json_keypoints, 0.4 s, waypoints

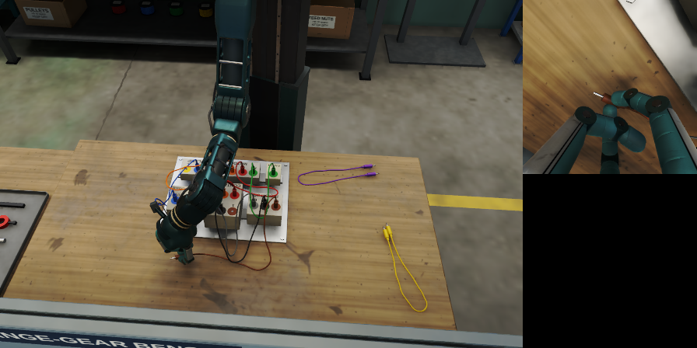R 510 17 880, 8 -7 -99, -62 78 -10, 18, tips 0 30 105, 10 6 150, -10 6 150. Base. Camera 901 438 1866, -58 -27 -77, -42 91 0
{"arm": {"points": [499.5, 25.1, 999.6, 521.5, 2.2, 882.3, 497.8, 32.0, 878.3], "thumb": [0.0, 29.6, 105.5], "index": [9.8, 5.6, 150.0], "middle": [-9.9, 5.7, 149.9]}, "base": [0.0, 0.0, 0.000]}

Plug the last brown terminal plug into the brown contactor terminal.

{"arm": {"points": [509.0, 13.2, 975.4, 536.3, -6.6, 859.6, 517.3, 7.0, 855.2], "thumb": [0.0, 29.6, 106.3], "index": [-7.0, -3.6, 138.9], "middle": [6.7, -3.8, 138.5]}}
